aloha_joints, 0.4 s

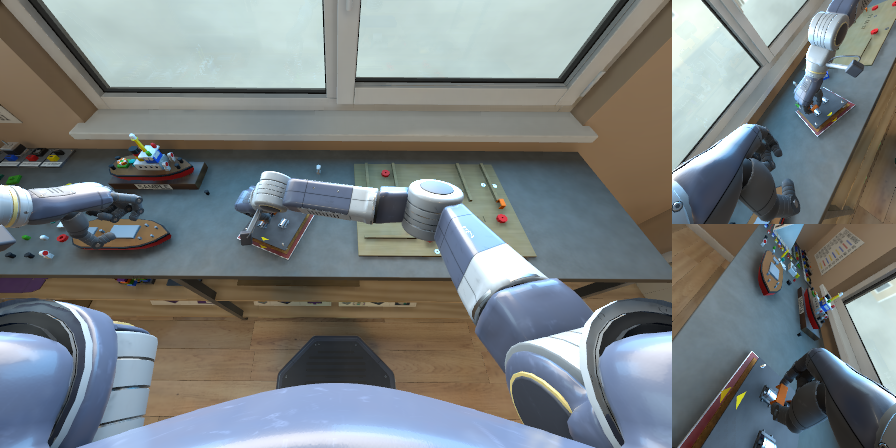R joints -12 67 -84 65 45 -51 13, 482 221 68, 22 -7 -97, 38 92 2, 14, tips 14 27 124, 15 65 125, 7 45 63, -10 43 56, -22 42 51. L joints 102 64 -59 106 92 -94 -31, 344 420 232, 0 -1 -100, -88 48 0, 21, tips 17 -22 107, 17 -72 108, 6 -43 74, -10 -40 66, -21 -39 60. Torso joints 563. Base. Head 0 57. Camera 103 3 630, 54 0 -84, 0 -100 0
[1.783, 1.120, -1.027, 1.857, 1.603, -1.637, -0.534, 0.21, 0.017, -0.022, 0.107, 0.017, -0.072, 0.108, 0.006, -0.043, 0.074, -0.010, -0.040, 0.066, -0.021, -0.039, 0.060, -0.206, 1.170, -1.458, 1.142, 0.792, -0.888, 0.230, 0.14, 0.014, 0.027, 0.124, 0.015, 0.065, 0.125, 0.007, 0.045, 0.063, -0.010, 0.043, 0.056, -0.022, 0.042, 0.051, 0.563, 0.000, 0.000, 0.000, 0.000, 1.000]

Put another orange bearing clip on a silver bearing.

[1.783, 1.120, -1.027, 1.858, 1.603, -1.637, -0.534, 0.22, 0.017, -0.022, 0.107, 0.017, -0.072, 0.108, 0.006, -0.043, 0.075, -0.010, -0.041, 0.067, -0.021, -0.038, 0.059, -0.211, 1.162, -1.469, 1.159, 0.730, -0.895, 0.287, 0.00, 0.016, 0.037, 0.122, 0.016, 0.055, 0.122, 0.006, 0.045, 0.063, -0.010, 0.043, 0.056, -0.021, 0.041, 0.052, 0.563, 0.000, 0.000, 0.000, 0.000, 1.000]
